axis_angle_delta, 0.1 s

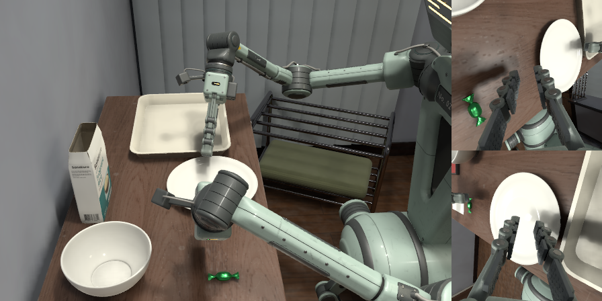R 639 -37 868, 17 63 -76, -4 -76 -64, 26. L 652 206 868, 11 -64 -76, -4 -76 64, 26. Camera 649 819 1443, -5 -82 -56, -100 6 0

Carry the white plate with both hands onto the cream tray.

right position: -1.8 -0.9 0.0; rotation: 0.00 0.00 -1.00 6.5
left position: 1.0 -1.6 0.0; rotation: 0.00 0.00 -1.00 6.5
